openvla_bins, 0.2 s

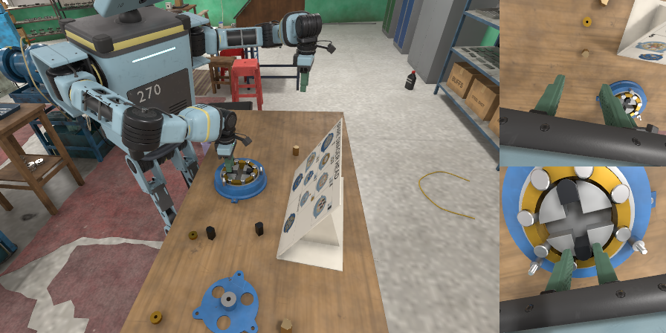R -77 -1 1094, 6 78 62, -16 62 -77, 29. L 209 -309 1064, 6 78 62, -29 61 -74, 50. Base. Camera 745, -6 -78 -62

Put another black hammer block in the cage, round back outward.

123 130 99 128 133 132 67 128 128 128 128 128 128 116 128 128 128
